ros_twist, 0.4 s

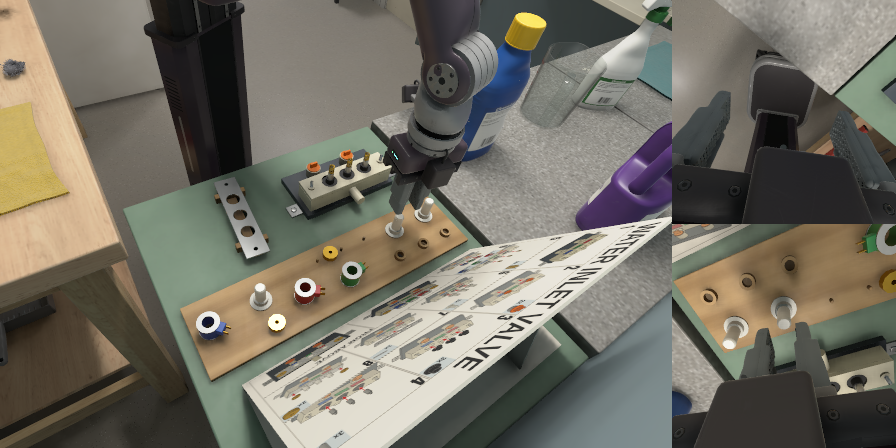R 525 -292 88, -1 0 -100, -62 -79 0, 22. L 410 49 186, 0 0 -100, 0 -100 0, 94. Base. Camera 580 -714 536, -22 57 -79, 87 49 11

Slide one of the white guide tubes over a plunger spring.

right_twist: {linear: {x: 0.001, y: 0.001, z: -0.017}, angular: {x: -0.01, y: 0.00, z: 0.01}}
right_gripper: {position: 0.022}
left_twist: {linear: {x: 0.000, y: 0.000, z: 0.000}, angular: {x: 0.00, y: 0.00, z: 0.00}}
left_gripper: {position: 0.094}
cmd_vel: {linear: {x: 0.000, y: 0.000}, angular: {z: 0.000}}
